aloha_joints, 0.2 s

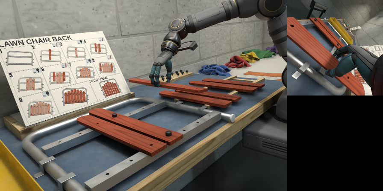R joints -12 17 24 90 35 55 -72, 393 342 102, -1 10 -100, 0 100 10, 45, tips 13 10 105, 20 67 105, 6 68 105. Torso joints 425. Base. Camera -168 924 289, 73 -63 -27, -67 -73 -10
[-0.216, 0.288, 0.411, 1.574, 0.617, 0.954, -1.260, 0.56, 0.013, 0.010, 0.105, 0.020, 0.067, 0.105, 0.006, 0.068, 0.105, 0.425, 0.000, 0.000, 0.000]

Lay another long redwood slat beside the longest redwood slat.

[-0.375, 0.367, 0.436, 1.483, 0.528, 0.848, -1.086, 0.38, 0.013, 0.023, 0.103, 0.020, 0.060, 0.104, 0.005, 0.061, 0.103, 0.425, 0.000, 0.000, 0.000]
